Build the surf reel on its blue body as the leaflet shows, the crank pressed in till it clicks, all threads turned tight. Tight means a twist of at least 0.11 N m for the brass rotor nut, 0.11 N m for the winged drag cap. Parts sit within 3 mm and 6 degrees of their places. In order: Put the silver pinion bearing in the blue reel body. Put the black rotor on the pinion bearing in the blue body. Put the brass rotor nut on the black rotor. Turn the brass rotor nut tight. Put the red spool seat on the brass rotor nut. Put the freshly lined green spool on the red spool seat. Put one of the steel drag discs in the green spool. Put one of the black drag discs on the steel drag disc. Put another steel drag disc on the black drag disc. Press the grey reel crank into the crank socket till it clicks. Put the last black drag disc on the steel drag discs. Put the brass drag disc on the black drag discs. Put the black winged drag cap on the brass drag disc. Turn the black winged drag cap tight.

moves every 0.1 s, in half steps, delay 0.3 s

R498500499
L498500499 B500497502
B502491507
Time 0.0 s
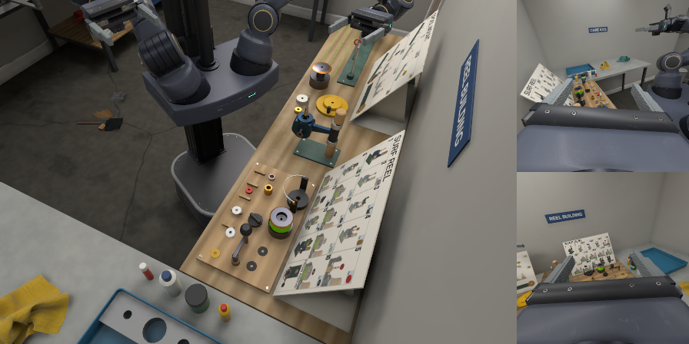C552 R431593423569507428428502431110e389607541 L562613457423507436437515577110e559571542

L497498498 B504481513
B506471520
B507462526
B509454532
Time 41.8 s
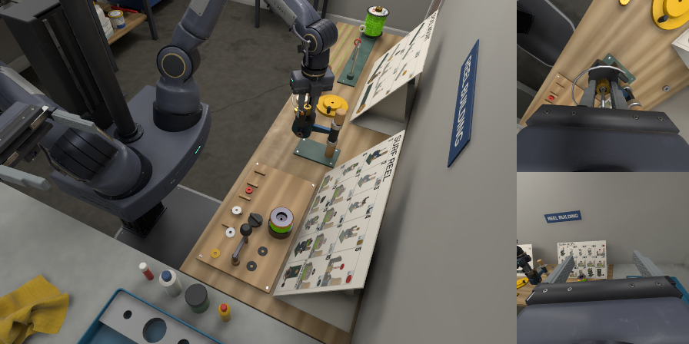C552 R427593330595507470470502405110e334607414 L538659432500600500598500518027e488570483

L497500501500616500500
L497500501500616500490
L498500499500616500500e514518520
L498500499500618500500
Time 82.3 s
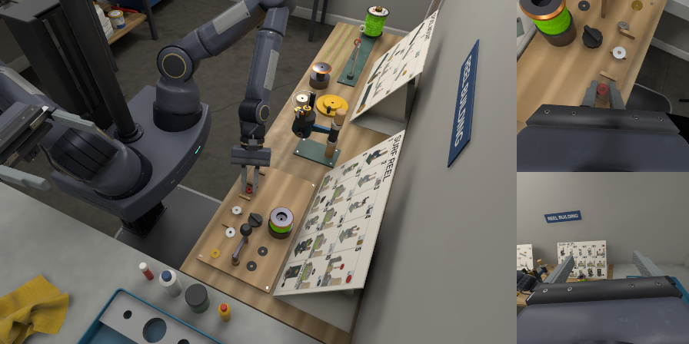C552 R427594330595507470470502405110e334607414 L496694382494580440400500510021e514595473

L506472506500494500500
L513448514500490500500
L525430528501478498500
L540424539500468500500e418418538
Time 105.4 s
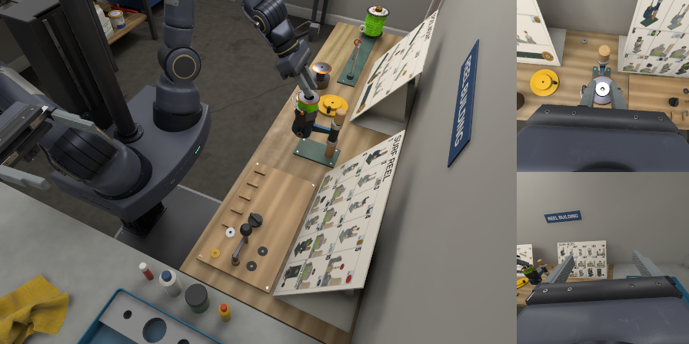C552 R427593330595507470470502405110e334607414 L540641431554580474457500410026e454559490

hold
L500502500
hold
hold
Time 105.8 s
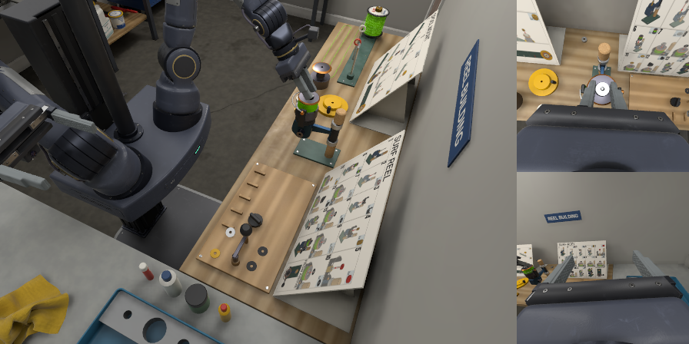C552 R427593330595507470470502405110e334607414 L540643431554580474457500410026e456559490

L500500500500500500510
L500500500500500500509
hold
hold
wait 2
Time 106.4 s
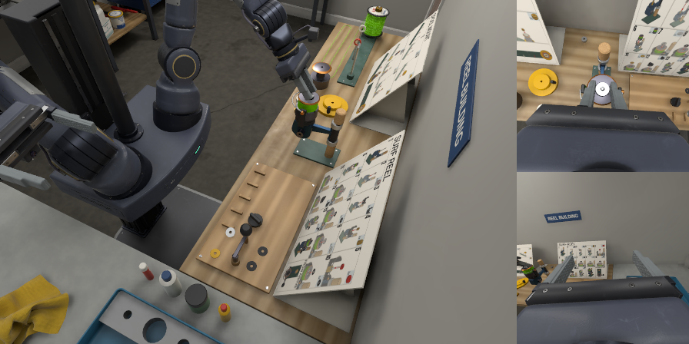C552 R427593330595507470470502405110e334607414 L540643431554580474457500410026e456559490

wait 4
L487486495500504500503
L475472483500512500500
L469474462500522500500
L472490440500532500500
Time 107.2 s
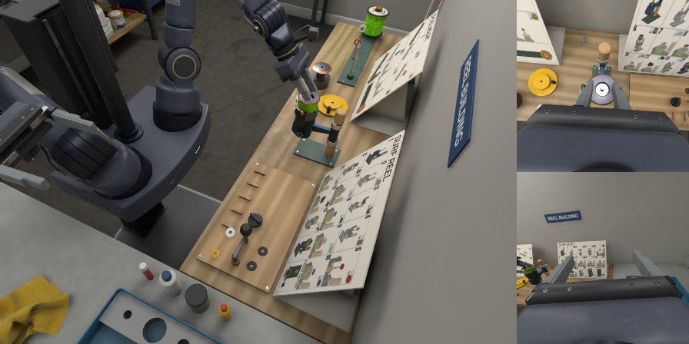C552 R427593330595507470470502405110e334607414 L540643431554580474457500410035e456559490

L477502427500538500500
L480508426500538500500
L477514427498538499500e568522523
L476520426497538501500
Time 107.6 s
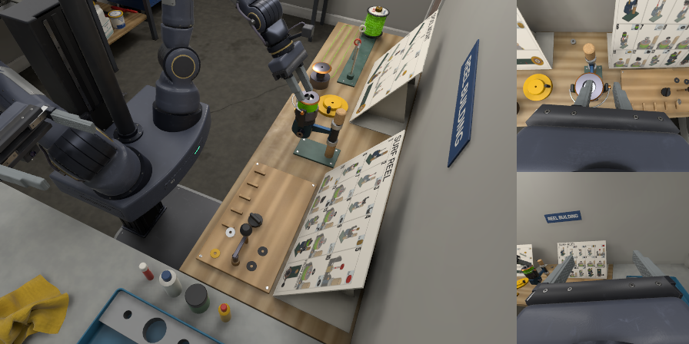C552 R427593330595507470470502405110e334607414 L534639423550580466444500417038e452558489

L478524430497538501500
L477528427500540500500
L477528431500538500500
L477528431497538501500
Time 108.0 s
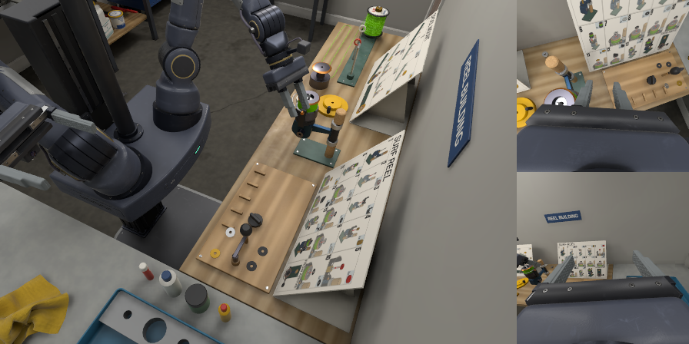C552 R427593330595507470470502405110e334607414 L530642409539580454424500435038e466562493

L477528431497538501500
L477528431498538499500
L477530431500538500500
L478528434498538499500
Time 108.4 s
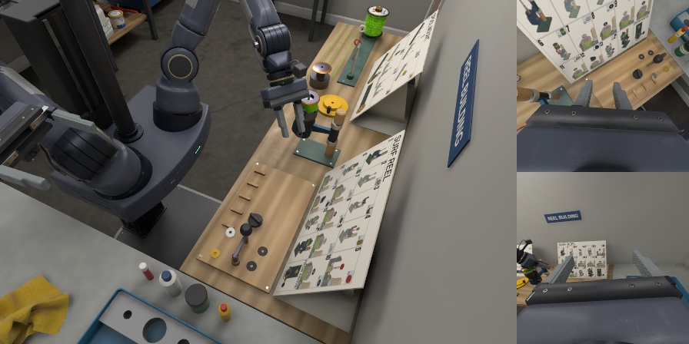C552 R427593330595507470470502405110e334607414 L525648394524579444409499459038e484571493

L475528435498538499500
L475528435498538499500
L475526435500536500500
L477528436499538502500
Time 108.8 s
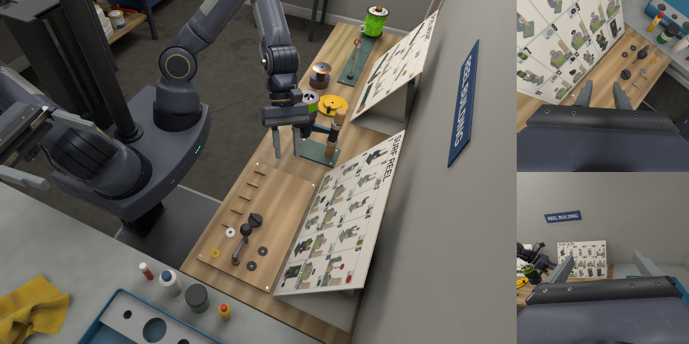C552 R427593330595507470470502405110e334607414 L520654379508579439401499486038e501582488

L475528435497538501500
L475528435498538499500
L475528435498538499500
L476528438500538500500
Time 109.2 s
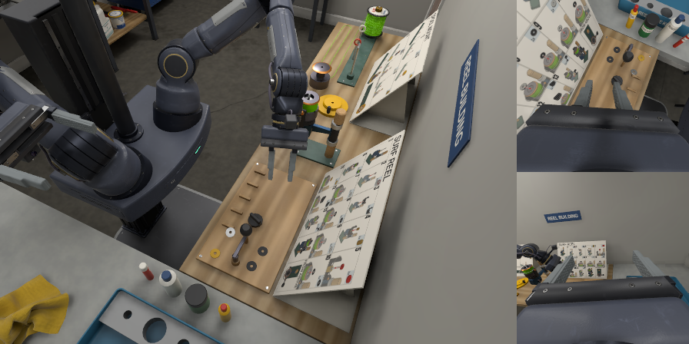C552 R427594330595507470470502405110e334607414 L515660366491579439401499514038e514596477

L478528439500538500500
L476528438498538499500
L476528438498538499500
L478526441498534499500
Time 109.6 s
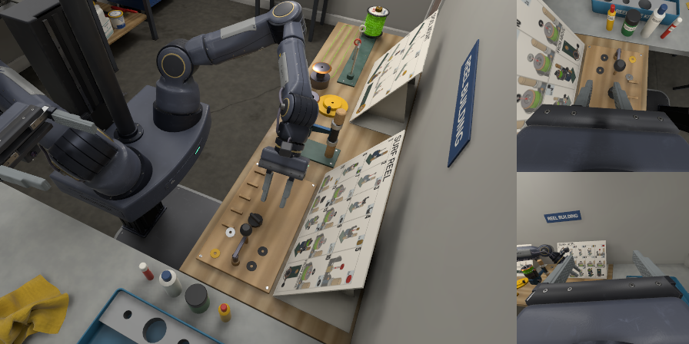C552 R427594330595507470470502405110e334607414 L510667352474578443409499541038e522611463

L483520453498528499500
L487514467500522500500
L493506484
hold
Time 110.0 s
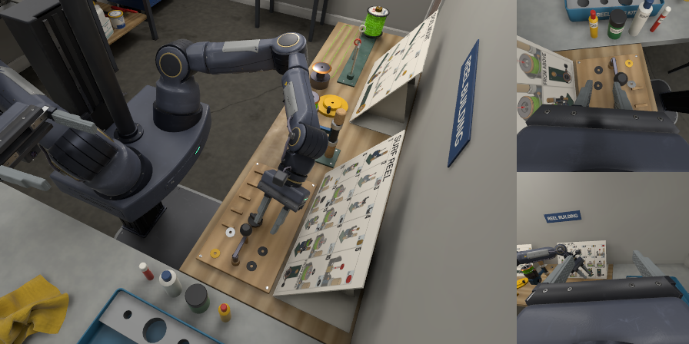C552 R427594330595507470470502405110e334607414 L505673339460578452423500564038e523623445

L499500502498500499500
hold
L499498502
hold
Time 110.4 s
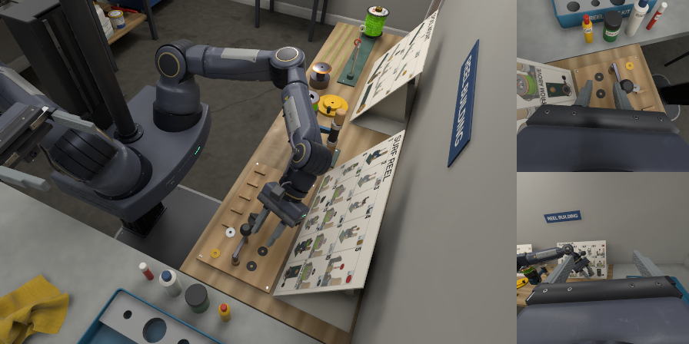C552 R427594330595507470470502405110e334607414 L504675334455578456430499571038e522626438

hold
hold
L498496503
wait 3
L500524500
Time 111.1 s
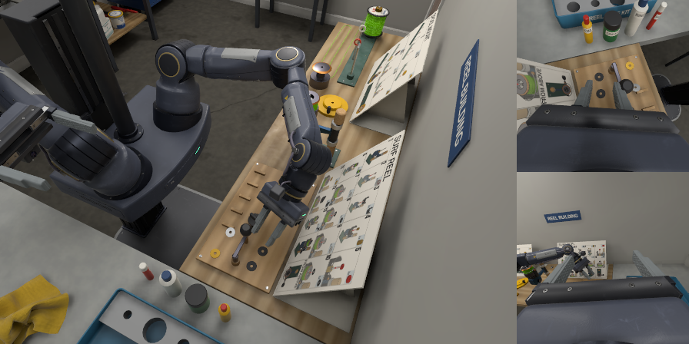C552 R427594330595507470470502405110e334607414 L504675335455578456430500571038e522626438

L500552500
L500574500
L499574502
L501568503
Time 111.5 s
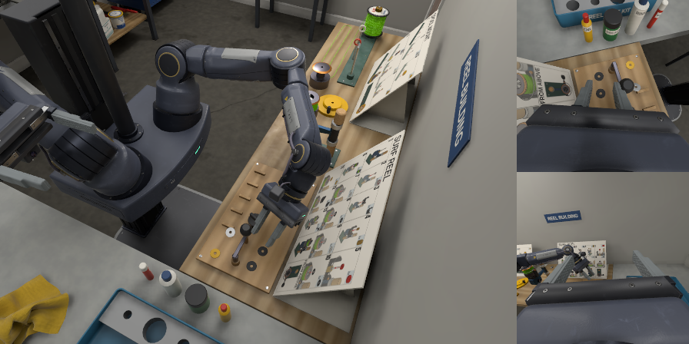C552 R427594330595507470470502405110e334607414 L504678335455578456430500571038e522627438

L500550500
L501500503
hold
hold
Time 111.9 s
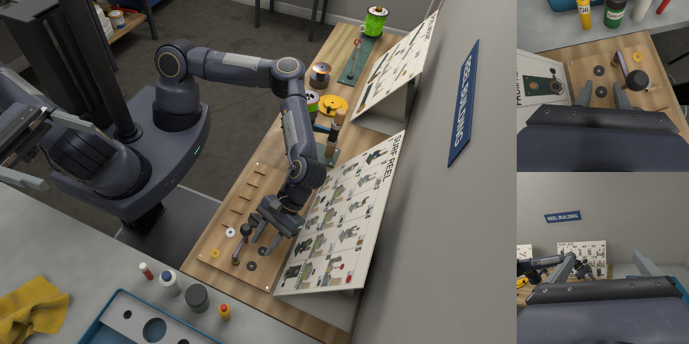C552 R427594330595507470470502405110e334607414 L503689335455578456430500571038e523634438

hold
L503500502
L502500501
Le498486499
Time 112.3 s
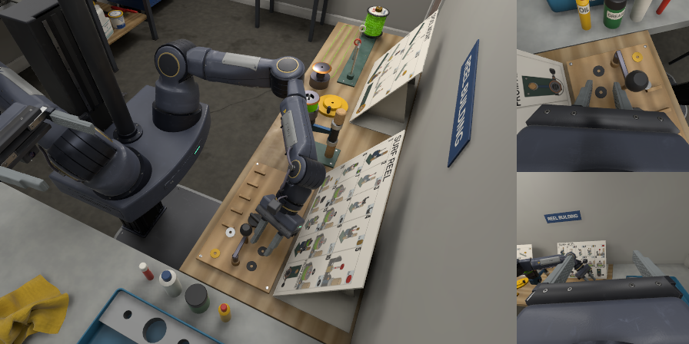C552 R427594330595507470470502405110e334607414 L503689335455578456430500571038e523634438

hold
Le498482496
hold
hold
hold
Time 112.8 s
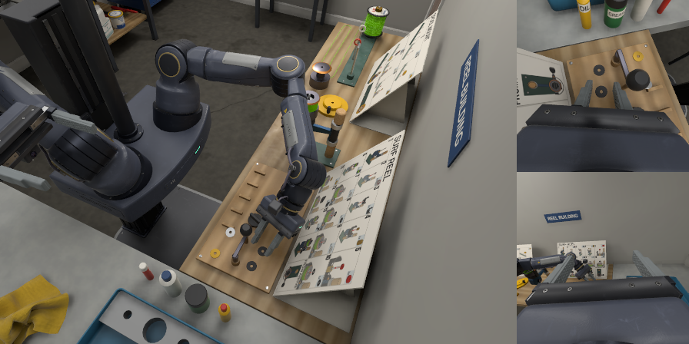C552 R427594330595507470470502405110e334607414 L504689335455578456430500571038e523632438

hold
Le498490499
Le495472493
Le491456488
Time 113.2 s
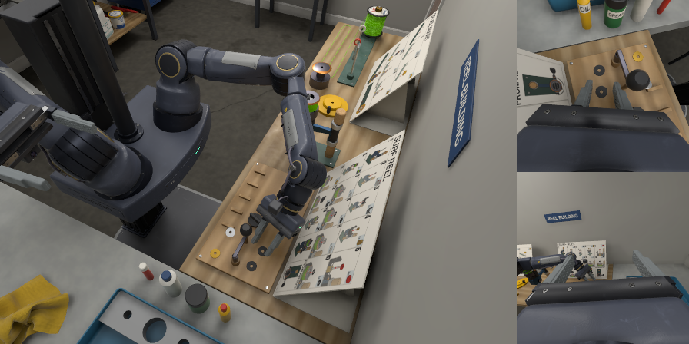C552 R427594330595507470470502405110e334607414 L503689335455578456430500571038e522631437

Le487450486
L499500502e486452485
Le484456484
Le484462484
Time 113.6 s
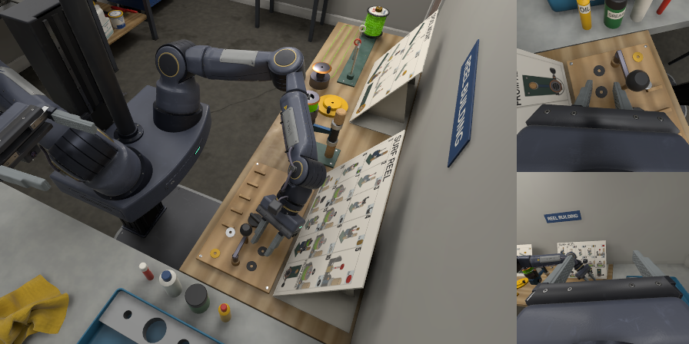C552 R427594330595507470470502405110e334607414 L503689335455578456430500571038e521626436

hold
hold
hold
L501510503
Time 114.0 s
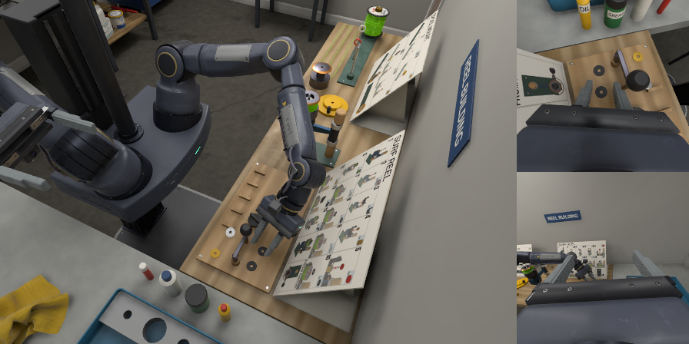C552 R427594330595507470470502405110e334608414 L503689334455578456430500571038e518617433

L503518502
L503516502
hold
hold
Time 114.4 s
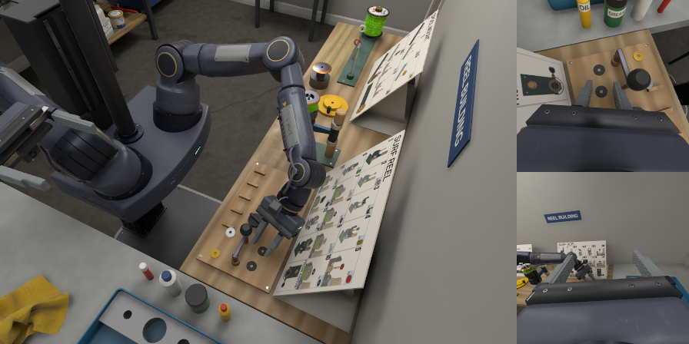C552 R427594330595507470470502405110e334607414 L504690335455578456430500571038e518616433

hold
L499510502500500500496e508522507
L499522502e511536509
L499518502
hold
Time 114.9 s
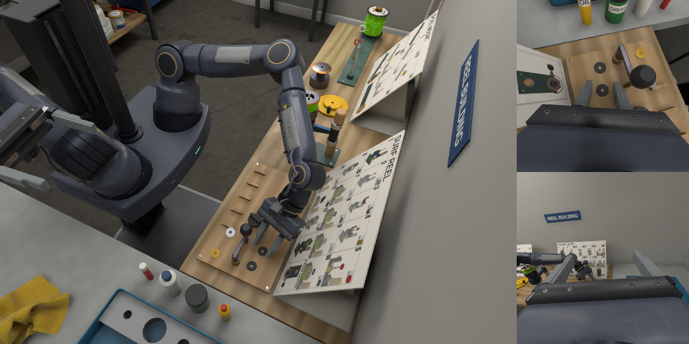C552 R427594330595507470470502405110e334607414 L504692335455578456430500571038e518618433

L497500501
hold
hold
hold
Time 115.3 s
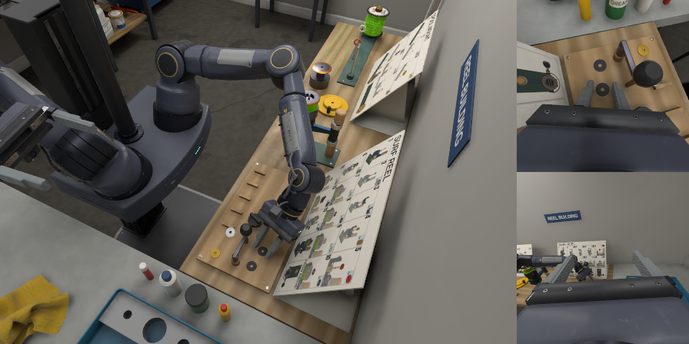C552 R427594330595507470470502405110e334607414 L504695335455578456430500571034e520623433

L499500502500500500488
hold
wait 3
L499500502500500500496
hold
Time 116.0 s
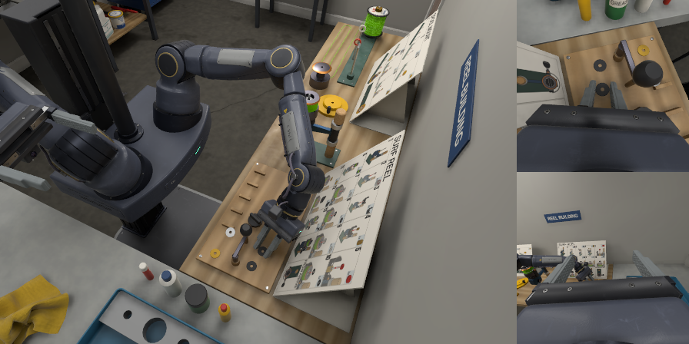C552 R427594330595507470470502405110e334608414 L504695335455578456430500571025e520623433

hold
L501476510500494500500e506492522
L506454522500486500500e512484544
L517442539500476500500e515472571
L522450554500468500500e514468584
L524452562500464500500e505452588
L521454563500462500500
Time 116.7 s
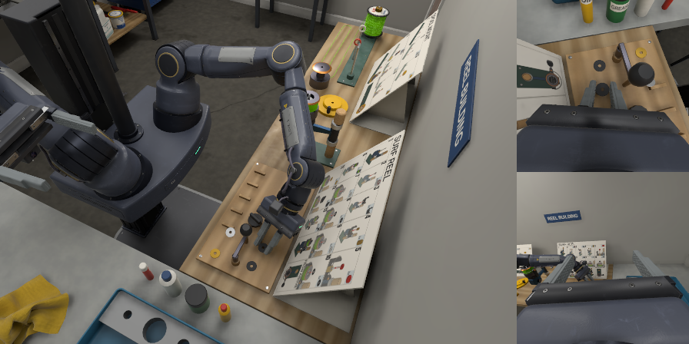C552 R427594330595507470470502405110e334607414 L505691337457578454426500568025e521621438

L521456563500462500500
L523456564500462500500
L524456562500464500500
L525454565500462500500
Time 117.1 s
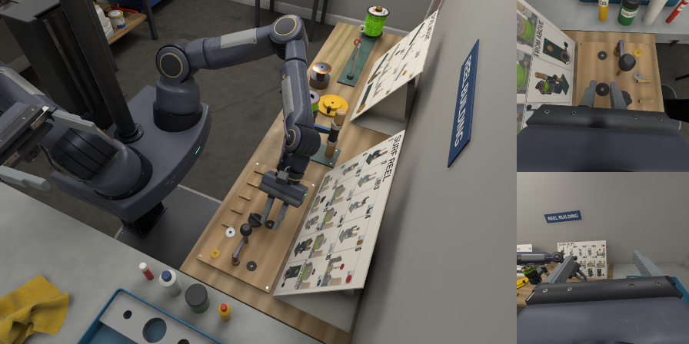C552 R427594330595507471470502405110e334607414 L510681349470578445412500547025e522611455

L523454564500462500500
L525454565500462500500
L526456563500464500500e445442552
L526456563500464500500e440446549
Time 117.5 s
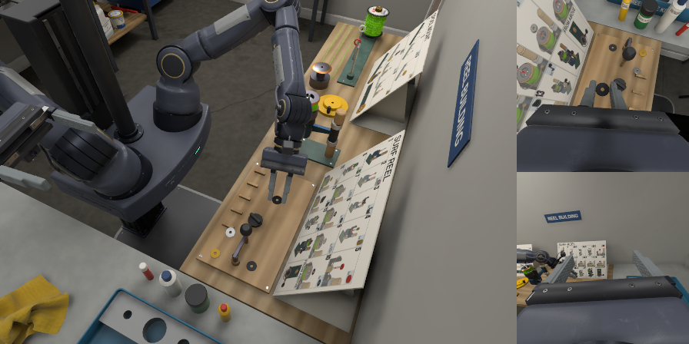C552 R427594330595507470470502405110e334607414 L515671362487578438402500522025e515595469

L525456565502462501500
L524456567502462501500
L523456564500462500500
L526456568500462500500
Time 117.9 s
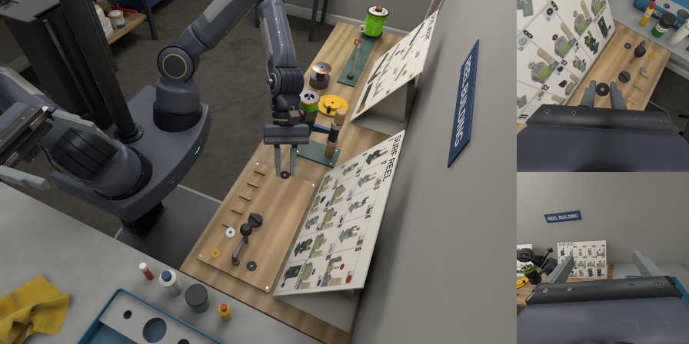C552 R427594330595507470470502405110e334608414 L520663374502577437400500498025e503582481

L524456567500462500500e426462529
L524456567500462500500e424466523
L526456568500462500500e419464513
L524456567500464500500
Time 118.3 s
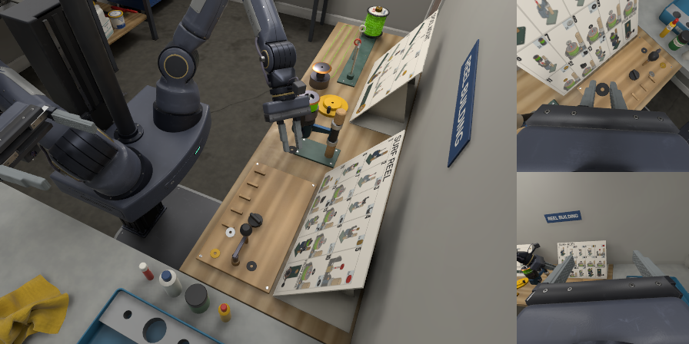C552 R427593330595507470470502405110e334607414 L526653389521578441406500466025e486570488

L523460569503464499500
L524466571503462499500
L526474575500460500500
L526482575500462500500
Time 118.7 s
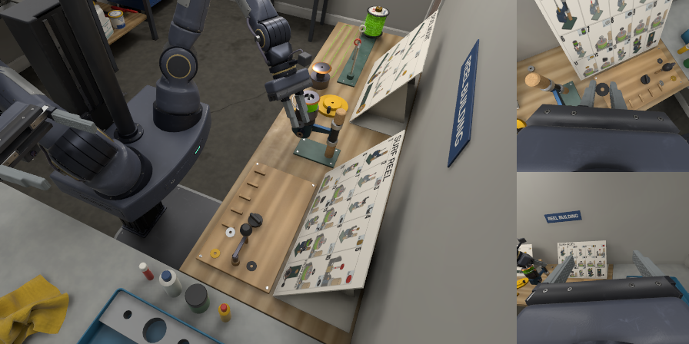C552 R427593330595507470470502405110e334607414 L531643404536577448419499442025e469563491

L526492579500464500500
L525500577500464500500
L518510554502470501500
L509516528502478501500
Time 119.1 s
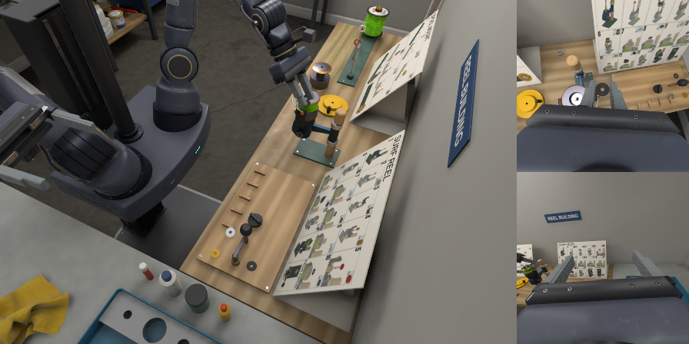C552 R427593330595507470470502405110e334607414 L536638419549578460437500422025e455559490

L503512511
hold
L500500500501500498500
hold
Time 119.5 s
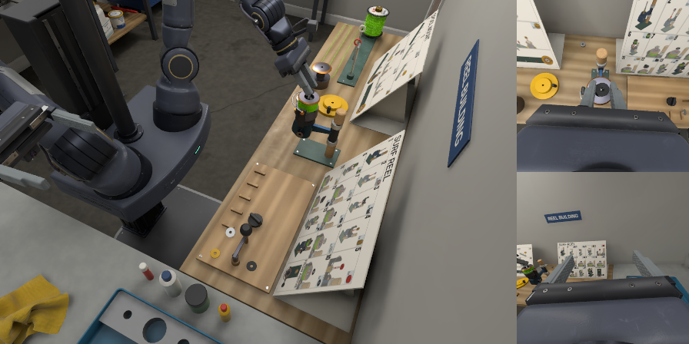C552 R427593330595507470470502405110e334607414 L540639430556578471454500411025e452558489

hold
hold
L503500499
L503504499
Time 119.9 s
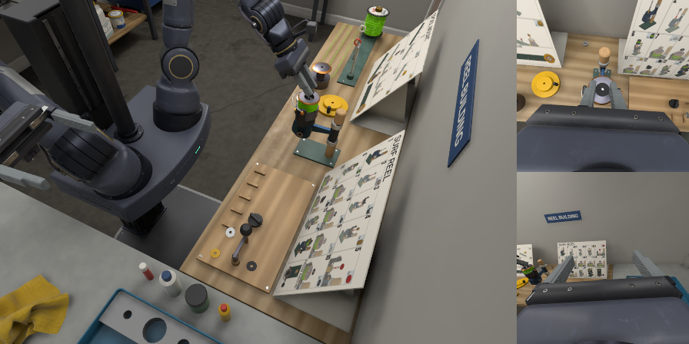C552 R427593330595507470470502405110e334607414 L540640431557578473457500410025e452558489

L503508499
L501510498
L501510498
L498512499
L500512500
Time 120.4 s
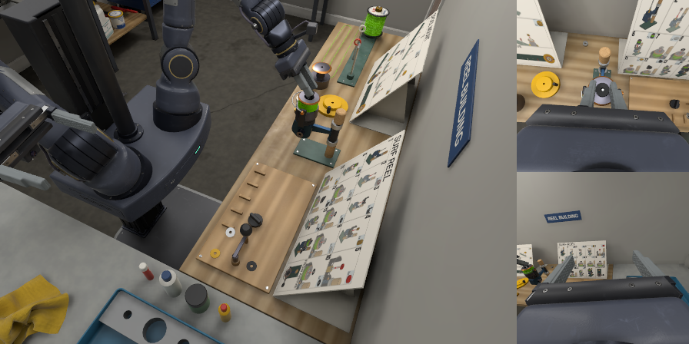C552 R427593330595507470470502405110e334607414 L540641431557578473457500410025e453559489

hold
L500500500
hold
hold
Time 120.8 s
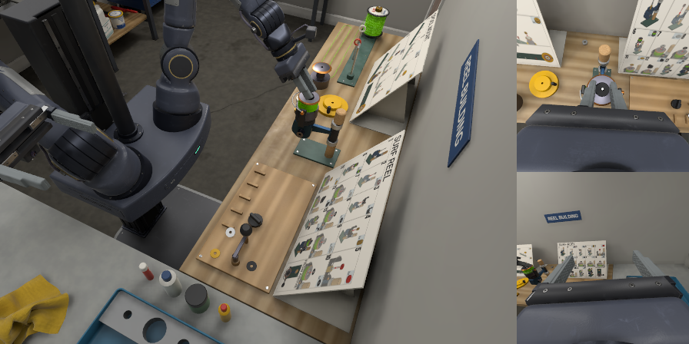C552 R427593330595507470470502405110e334607414 L540643431557578473457500410025e455559490

hold
hold
L501502498
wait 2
L501498498500500500510
hold
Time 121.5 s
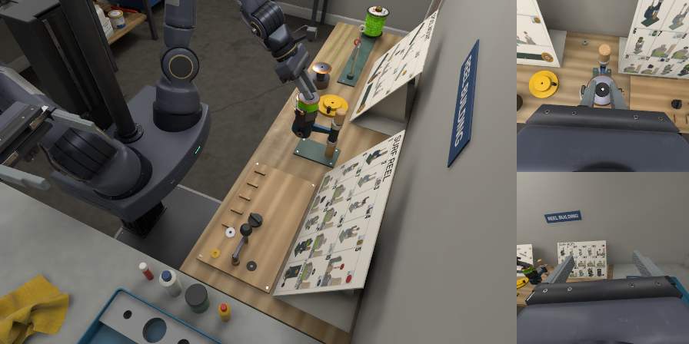C552 R427593330595507470470502405110e334607414 L540644431557578473457500410025e455559490

hold
hold
hold
hold
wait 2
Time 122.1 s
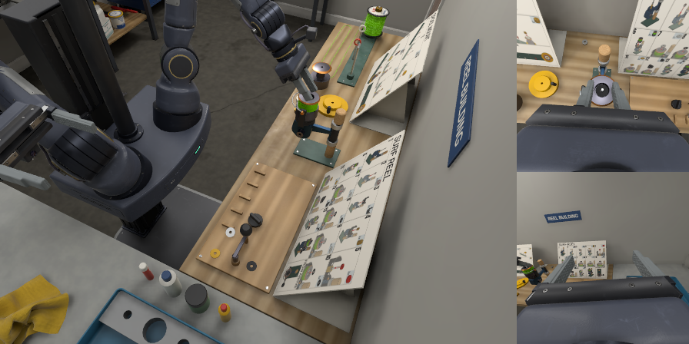C552 R427593330595507470470502405110e334607414 L540643431557578473457500410035e455559490

L482486495500504500500
L466474487502510501500
L454478464506520501500
L451494440510528503500
L454508427510534506500
L455514426509536505500
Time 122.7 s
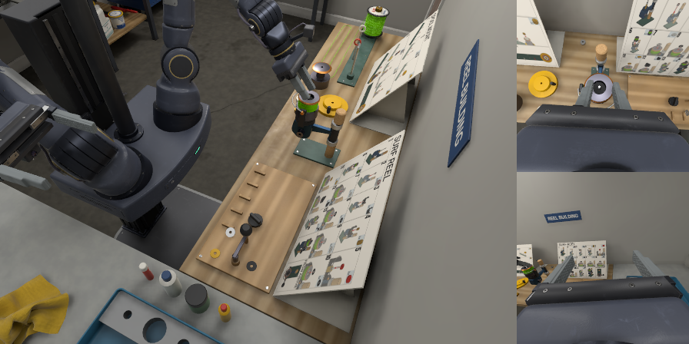C552 R427593330595507470470502405110e334607414 L537641430556578472454501411035e450558489

L455524426509536505500
L452532426511536504500
L457536429511534504500
L457538429509536505500
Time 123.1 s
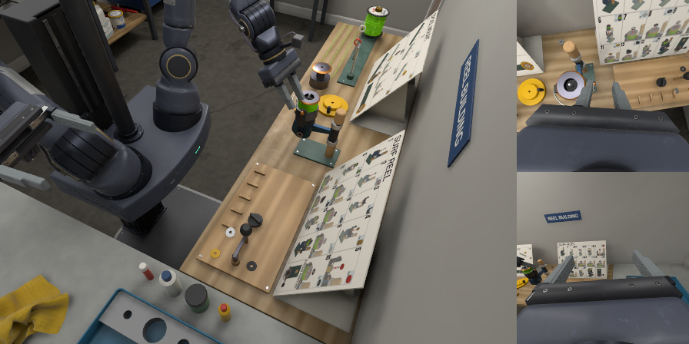C552 R427593330595507470470502405110e334607414 L527641416547582466435505424035e455559490

L456540428509536505500
L456538431510534503500
L456538431510534503500
L455540430509536505500
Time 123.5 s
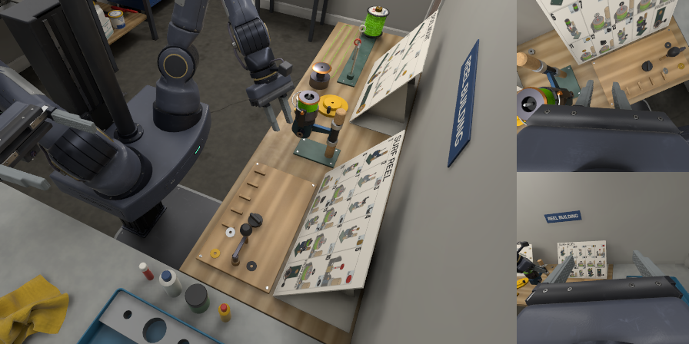C552 R427593330595507470470502405110e334607414 L518649401534586462418508444035e472563488

L457538434509536505500
L455538433511536504500e571544437
L457538434511534504500
L457538434510534503500
